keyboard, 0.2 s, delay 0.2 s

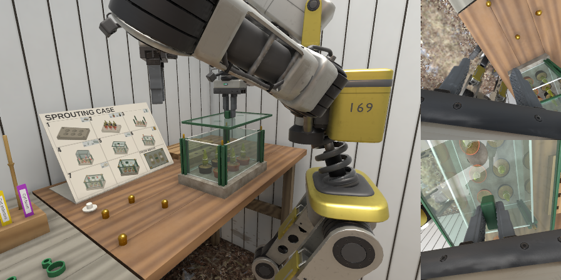R 68 122 856, 0 100 1, -79 0 61, 18. L -111 32 508, 0 100 -1, -14 1 99, 64. Base. Camera 1156, -1 25 97, 100 2 0

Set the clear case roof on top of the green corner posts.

R> a2 f6 s1 x9
